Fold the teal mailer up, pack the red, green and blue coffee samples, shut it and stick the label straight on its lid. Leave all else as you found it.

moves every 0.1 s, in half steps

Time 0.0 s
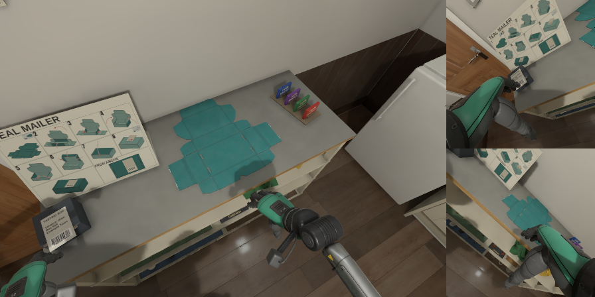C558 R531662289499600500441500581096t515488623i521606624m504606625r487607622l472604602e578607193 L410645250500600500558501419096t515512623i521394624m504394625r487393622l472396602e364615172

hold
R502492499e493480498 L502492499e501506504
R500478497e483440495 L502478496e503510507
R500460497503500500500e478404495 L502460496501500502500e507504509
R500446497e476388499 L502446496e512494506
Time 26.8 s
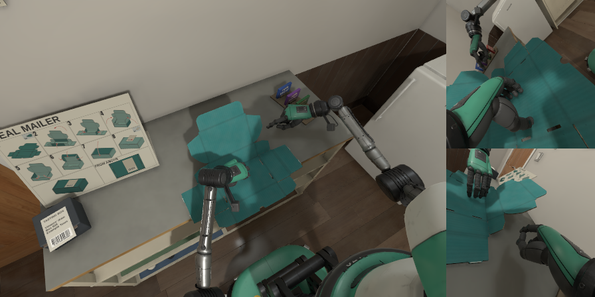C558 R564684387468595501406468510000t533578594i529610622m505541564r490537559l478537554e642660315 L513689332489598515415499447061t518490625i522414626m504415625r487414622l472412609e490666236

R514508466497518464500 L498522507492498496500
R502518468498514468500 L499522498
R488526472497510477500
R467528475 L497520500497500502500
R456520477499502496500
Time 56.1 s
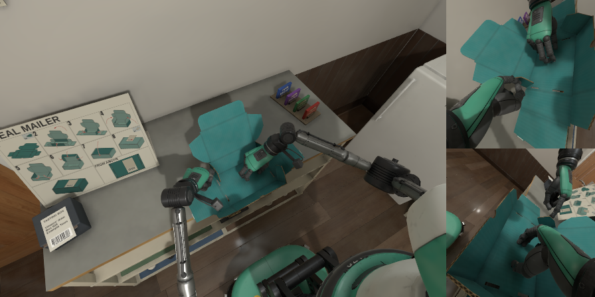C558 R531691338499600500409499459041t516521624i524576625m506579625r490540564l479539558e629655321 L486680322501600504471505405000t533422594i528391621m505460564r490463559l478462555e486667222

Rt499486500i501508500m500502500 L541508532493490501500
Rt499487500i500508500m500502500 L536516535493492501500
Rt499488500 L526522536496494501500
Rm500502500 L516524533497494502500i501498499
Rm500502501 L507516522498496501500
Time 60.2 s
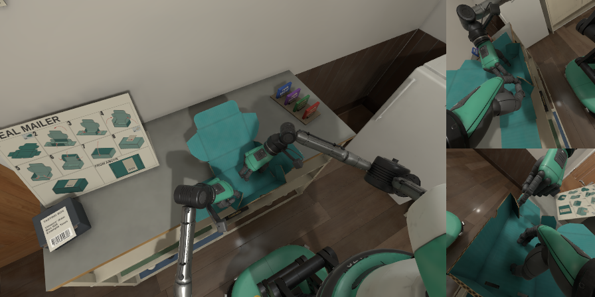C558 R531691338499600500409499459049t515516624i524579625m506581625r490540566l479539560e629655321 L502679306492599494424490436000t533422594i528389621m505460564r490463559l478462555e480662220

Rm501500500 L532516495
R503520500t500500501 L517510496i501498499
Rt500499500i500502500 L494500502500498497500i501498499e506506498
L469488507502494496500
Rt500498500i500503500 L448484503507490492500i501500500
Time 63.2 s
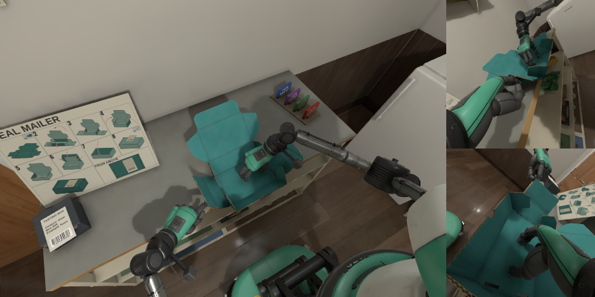C558 R531691338499600500409499459056t515511625i524582626m506582625r490540566l479539560e629655321 L480679295515595529455532417000t533422594i528390622m505460564r490463559l478462555e495668190

Rm500499500 L533460538491514505500
Ri499499500 L537466540493514503500i501498499e468494549
Rt500501500 L540474540493512503500
L537480537494510505500i501497499
Rt500502501m500498501 L522492521
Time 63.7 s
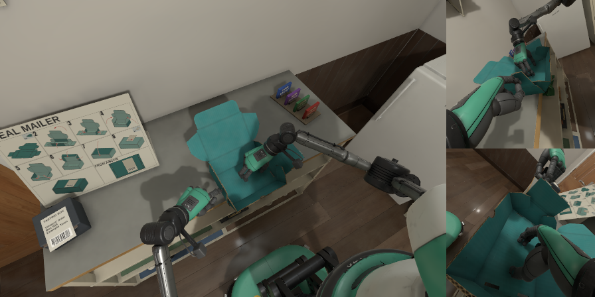C558 R531691338499600500409499459056t515510624i524582625m506581625r490540566l479539560e629655321 L489672303514597520445525420000t533422594i529390622m505460564r490463559l478462555e486666202

Rt501503501i500498501 L491508495503496498500
L467520468508490494500
Rt501504500 L458520447505490496500
Rm500498500 L466512435500492500500
L480504427495496504500
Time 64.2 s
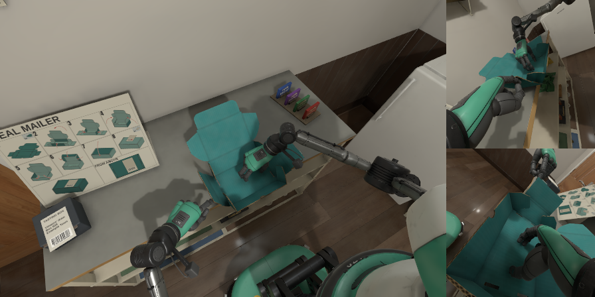C558 R531691338498600500409499459056t515511624i524581626m506581626r490540566l479539560e629655321 L482675292514596524452528417000t533422594i529389621m505460564r490463559l478462555e490666192

Rt500505500i499498500 L494490428489496506500i500500499
Rm500498500 L501468438485496507500i500501500
Rt500506500i499497500 L505446465485496507500
Rt501506500 L508430507483498508500i500501501
Ri500496499 L514434550483504508500
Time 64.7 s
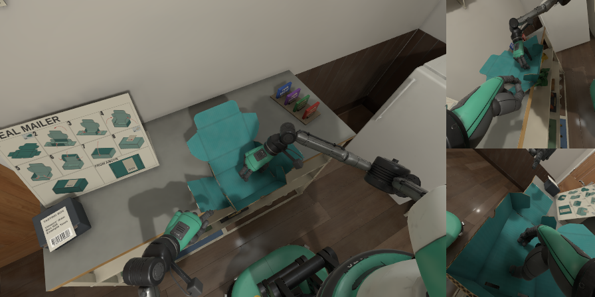C558 R531691338499600500409499459054t515512624i523582626m506580625r490540566l479539560e629655321 L483664283507599513452515413000t533422594i529390621m505460564r490463559l478462555e488661186

Rt501506500 L524458581488512507500e415458586
L529484600491520505500e434470604
Ri500497500m500499500 L529496607494528502500e457482622
Rt501506500i500498500 L523500609494534499500e477488634
L521504609492536496500e494492640
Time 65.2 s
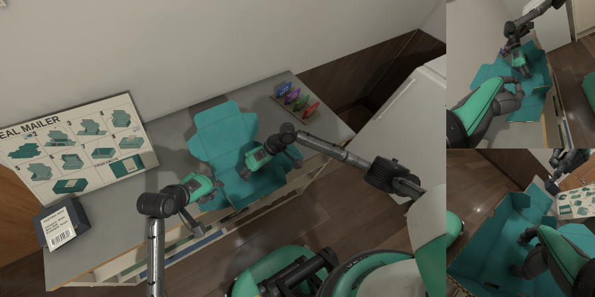C558 R531691338499600501409500459052t515513624i524579625m507580625r490540566l479539560e629655321 L489660307506600504434507425000t533422594i529390621m505460564r490463559l478462555e472653212

L517506604489534496500e507486640
L515508598486534496500
Ri500499501 L511510591485534494500
L507512582484532493500
Rt501506500 L504512569484528493500
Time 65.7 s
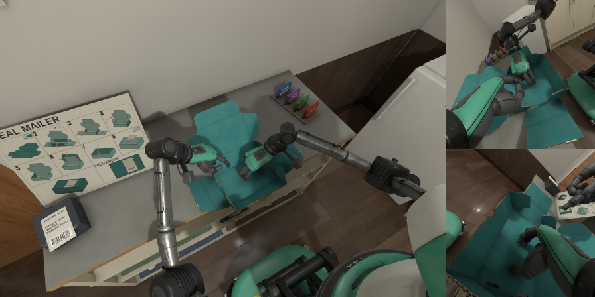C558 R531691338499600500409499459050t515514624i524580625m507579625r490540566l479539560e629655321 L492662329510599487416502446000t533422594i529390621m505460564r490463559l478462555e476646246

L500512554485524494500
Ri500499500m500501500 L497510535489516496500
Rt500504500 L498506517496508498500
Rt500503500
hold
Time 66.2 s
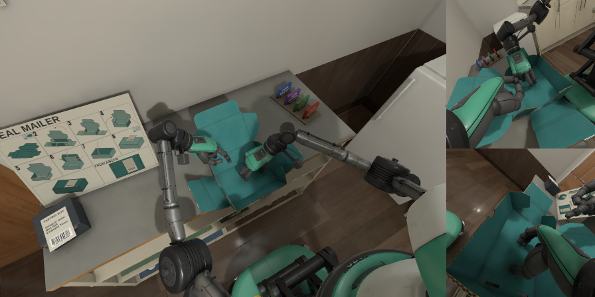C558 R531691338499600500409500459050t516515624i524580625m507580625r490540566l479539560e629655321 L492663334511597480411501455000t533422594i529390621m505460564r490463559l478462555e480639258

hold
hold
Rt499502499m500501500 Lt500505506i499501500m500501503
Ri499499500 Lt497524522i498502501m500503519r500499501
Lt491561532i496503502m500478551r500500502l500500501
Rt499502500 Lt488574524i496503503m501446557r500499505l501500502
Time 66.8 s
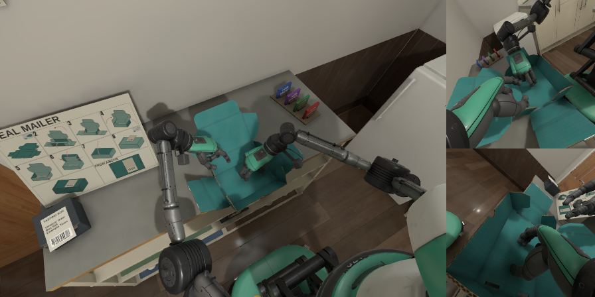C558 R531691338499600500409499459051t515514624i523580625m506580625r490540566l479539560e629655321 L492663334511597480411501454021t528459623i526392623m505455601r490462560l478462555e480640258

Ri500500501 Lt486562508m501435539r500499504l500499504
Rt500501501m500501501 Lt489538497m501453512
Lt494519496m500478500r500499501
Lm500492499r500498503
Ri500501500 Lt499503499r500499501l501500501
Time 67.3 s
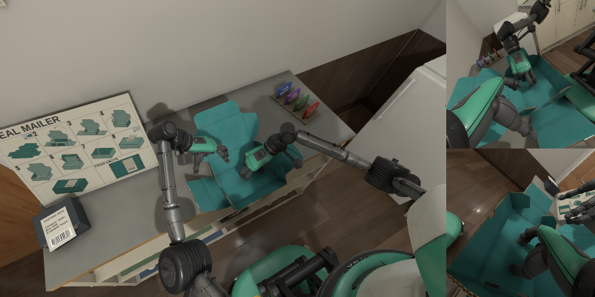C558 R531691338499600500409499459050t515515624i524579626m506580625r490540566l479539560e629655321 L492663334511597480411501454096t516512623i524394624m506394626r490460565l478461559e480640258

R504510499t499495500i500506500m500506500 L498504507t499493501i500509501m500506500r500499502
R506488501t499488500i500514500m500513500 L497510512t499487501i500515501m500512500
R508466501t500479499i500521499m500520499 L498514517t500485501i500514501m500512500
R508446501t500480499i500521498m500521499 L500514516t500488500i500512500m500511500
R514438499t501484498m500515499 L500514513t500488500i500512500m500512500
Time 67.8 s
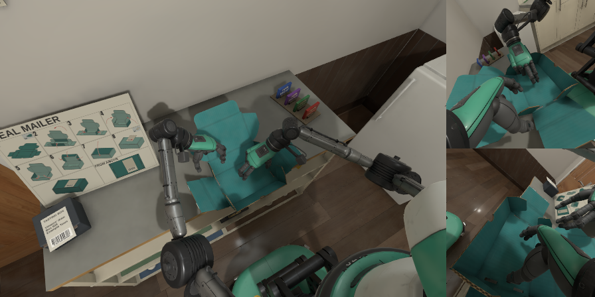C558 R533684338500600500409500459095t514493624i523603625m506603625r490540566l479539560e630654323 L491666337511597480411501454069t515495624i524413626m506409625r490460566l479461560e481639260

R520432499498504501500m500507500 L500516513t500487500i500511500m500512500
R531428501497510502500 L500518513t500487500i500512500m500512500
R542424502498518504500 L502518512t500489500i500511500m500512500
R557436511499524506500 L501516507t500491500i500505500m500511500
R569454522498528507500 L500514503t500498500i500504500m500505500
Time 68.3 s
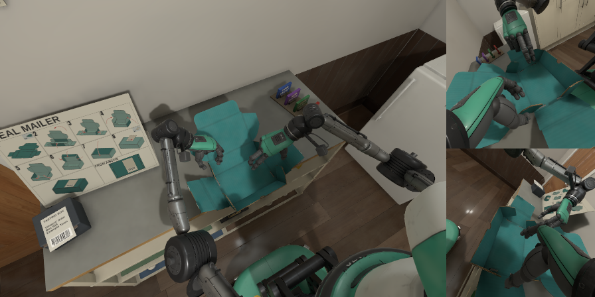C558 R543667340496600500404496472096t515488623i523606624m506607625r490540566l479539560e639650324 L491670340511597480411501454035t515478625i524428626m506427626r490460566l479461560e483638263

R577474536497530505500 L500512500t500497500i500502500m500504500
R581484543498530507500 L500512500t500498499i500504499m500502499
R582492547499528506500 L500510500t501490498i499507499m500506498r500500498l500499498
R580494549499528506500 L500510500t500499500i499500500m500501500r499500500l500499500
R572496545500526503500 L502510499i500498501
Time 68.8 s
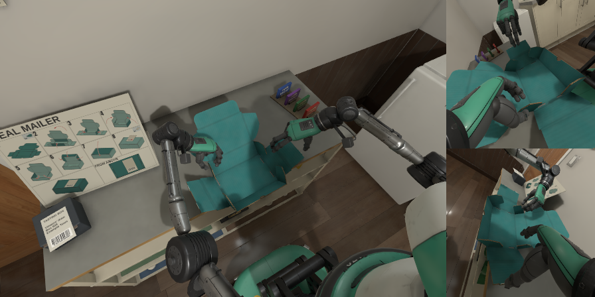C558 R563663351490600500400490497096t515488623i523606624m506607625r490540566l479539560e659647319 L491673340511597480411501454026t515473624i523433625m506432625r490460565l479461559e484639263

R557498536500520503500 L502512499r500500501l500500501
R537500524501512502500 L500510500
R517500512500506500500
hold
hold
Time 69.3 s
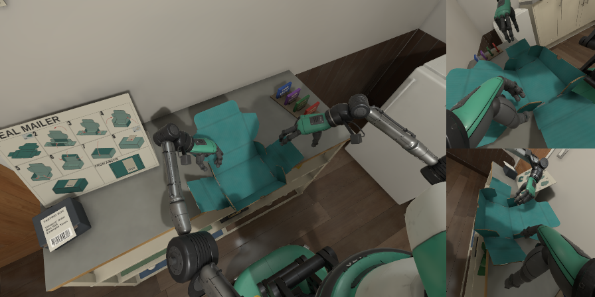C558 R569663356490599501401490505096t515488623i523606624m506607625r490540566l479539560e667644316 L491674340511597480411501454031t515476624i524430626m506431625r490460566l478461560e484639263

hold
hold
L500500497
L502498496
hold
hold
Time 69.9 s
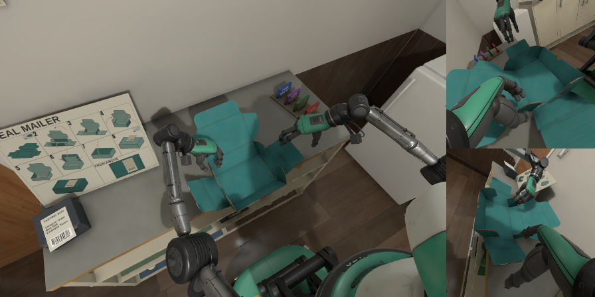C558 R569663356490599501401490505096t515488623i523606624m506607625r490540566l479539560e667644316 L491674340511597480411501454031t515476624i524430626m506431625r490460566l478461560e484640262

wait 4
R512500508501504502500 L500506500t500494500i500507500m500505500
R526500520500510503500 L500512500
R539502530501516504500e534482485 L500514500i500507499m500505500
R543506535501520504500e538480480 L500514500t500496500i500507499m500505500
R544510536502520506500 L500514500t500496500i500506500m500505500
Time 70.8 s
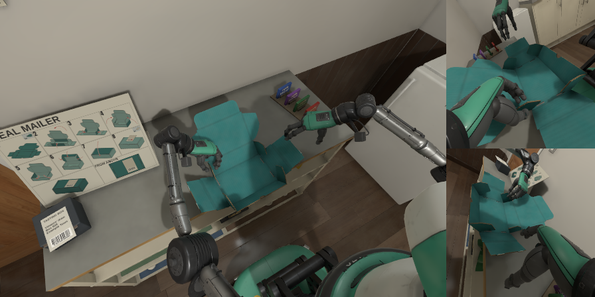C558 R576664361487599502402487515096t515488623i523606624m506607625r490540566l479539560e672641313 L491677340511597480411501454017t515470624i524439625m506436625r490460566l478461560e484640262

R542512536502520509500 L500514500t500496500m500505500
R537520530502520509500 L499514498t500496500i500505500m500505500
R529524523502520509500 L500512500t500496500i500506500m500505500
R517530515505520509500 L500508500t500495500i500506500m500505500
R508536507506518511500 Lt500495500i500505500m500505500
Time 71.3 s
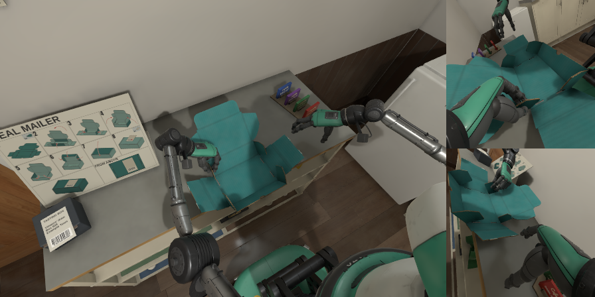C558 R583669368480598507407479532096t515488623i523606624m506607625r490540566l479539560e680639307 L491680340511597480411501454003t515464624i524447626m506444626r490460566l478461560e485641262

R501544502505516509500 Lt500495500m500505500
R500548500505512509500 Lt500493498i499505498m500503498
R500546500503510507500 Lt502480491i497511495m500509494r500500497l501500498
R500536500502506506500 Lt504468483i495516492m499514491
R500520500 Lt505466481i495517491m498515490r500500497l501500497
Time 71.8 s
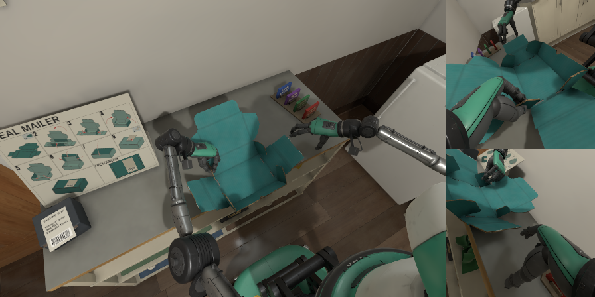C558 R584680369474596512413472541096t515488623i523606624m506607625r490540566l479539560e682643301 L491680340511597480411501454000t515461624i525450625m507447625r490460564l479461558e485641262

Lt505466482i494518492m498515491r500500497
Lr500500497l500500498
Li495519491r500500497l500500498
Lr500500497l500500498
hold
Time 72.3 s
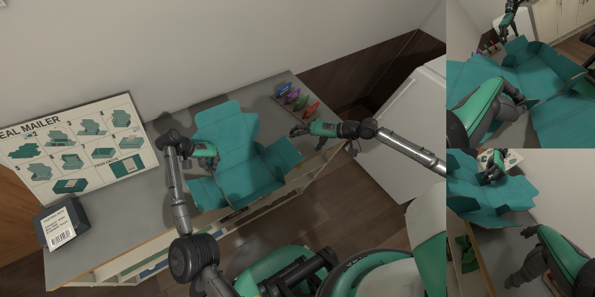C558 R584681369474596512413471541096t515488623i523606624m506607625r490540566l479539560e682643301 L491680340512597480411501454000t515461624i524450626m506448624r490460559l479460555e485641262

Lr500499497l500499498
hold
R493506495500502500500 L500500497502502503500
R480522485500504500500 L502500493511500507500m499514492r499499499l500499498
R466528473500510500500 L505500491519498511500
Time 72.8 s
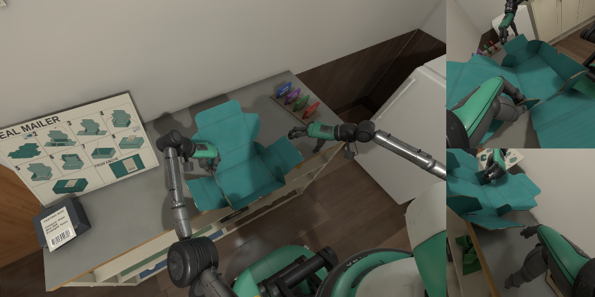C558 R581684367474596512414471542096t515488623i523606624m506607625r490540566l479539560e681644300 L491680339508598485411501454000t515461624i524450626m506448624r490459557l478459552e484642260

R457518465499518496500 L506502488524496514500
R454496462498526494500 L507504484528496516500t506466482r500499499l500499499
R457470465497532493500 L509504483528494516500
R459454468494534492500 L507506484530494515500
R458450470493536491500i501500500 L507508484530494515500
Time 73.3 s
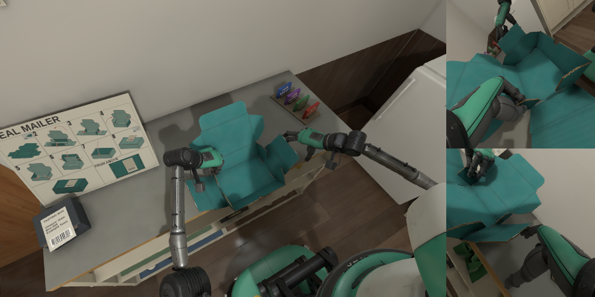C558 R571679358483598514426478563096t515488623i523606624m506607625r490540566l479539560e673655299 L493680337495599509413501451000t515461624i524450626m506448624r490458556l478458551e480652245

R454458468493538491500 L507510484530494515500
R448466467494538492500 L509512485528492513500
R451474470495532497500 L509512485526492510500
R458482477499524498500 L506512488520494509500
R471490483500518500500i500499500 L505512491517496509500
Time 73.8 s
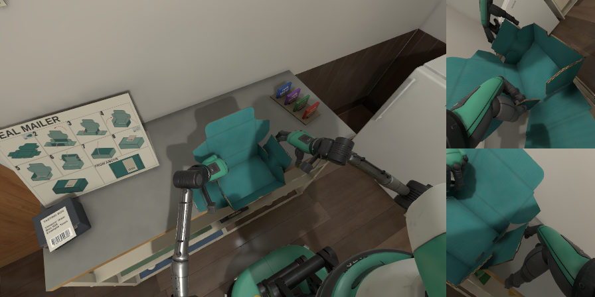C558 R560672351491599514445484582096t515488623i524605624m506607625r490540566l479539560e654664304 L495682334484594530416503446000t515461624i524450626m506448624r490458556l478458551e478658230

R480496488500512500500i500497500 L505512491519496508500
R485498491500508500500i499496501 L504514489523496510500
R487498493499508498500i499494502 L506518488526498513500
R485498491499508498500i499494502 L506522488530498515500
R484498493500508500500i500493502 L504526486531500516500
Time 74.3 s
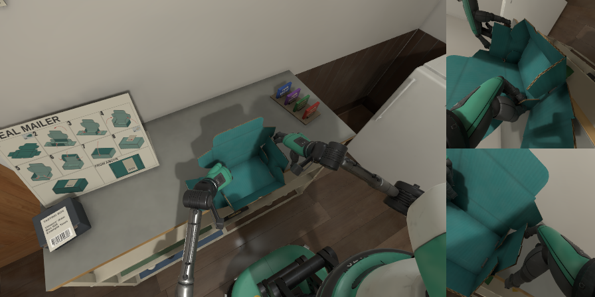C558 R556671349492599514452484586096t515488623i522598626m506607625r490540566l479539560e647667305 L497683331474583550417507445000t514461624i524450626m506448624r490458556l478458551e480661217

R484500493500508500500 L504528486528500516500
R487500493500506500500 L504530489523500512500
R493500488500506500500 L502528490515500509500
R506502475500506500500 L502526493t507466482m499516491r500499500
R514504463502508499500i501500500
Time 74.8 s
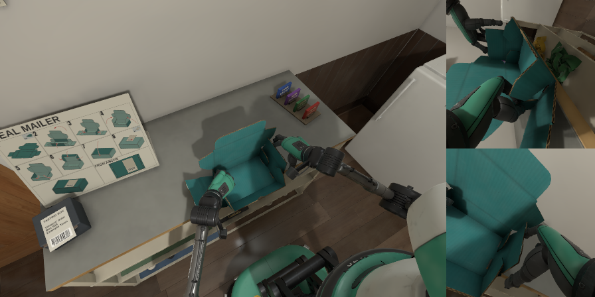C558 R556671345493599515458484589096t515488623i522595627m506607625r490540566l479539560e644668304 L497685330467571563416509447000t511460623i524450625m506448624r490457556l478458551e482663207

R517504458502512499500e512508486
R513504456503516500500i501501500e504510486
R509506457504522502500i501501500
R503508462507528502500i501501500
R495508471510530502500i501501499
